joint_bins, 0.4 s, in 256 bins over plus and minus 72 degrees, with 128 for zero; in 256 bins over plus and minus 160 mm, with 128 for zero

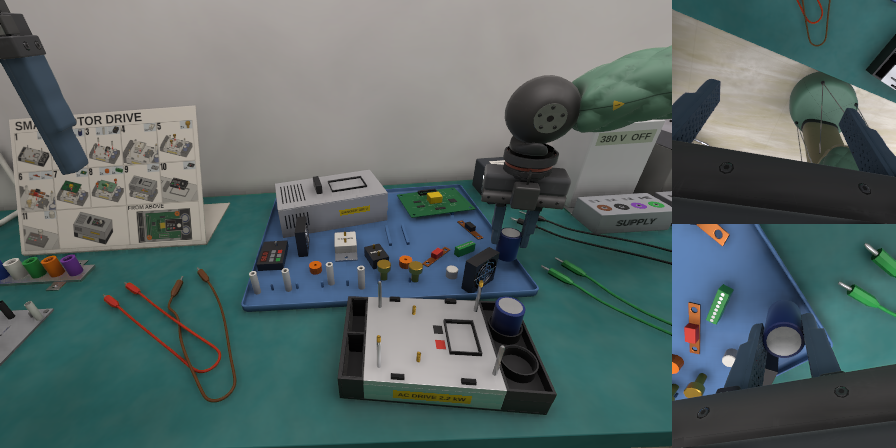R joints 120 39 -115 113 -70 76 -83, 690 -113 916, -1 0 -100, -50 -87 0, 32. L joints 2 123 22 115 130 -95 33, 532 445 1183, 0 0 -100, 0 -100 0, 110. Torso joints 474. Camera 278 228 1251, 84 -10 -53, -16 -98 -7

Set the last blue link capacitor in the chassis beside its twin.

136 127 133 132 137 133 133 51 128 128 128 128 128 128 128 255 128
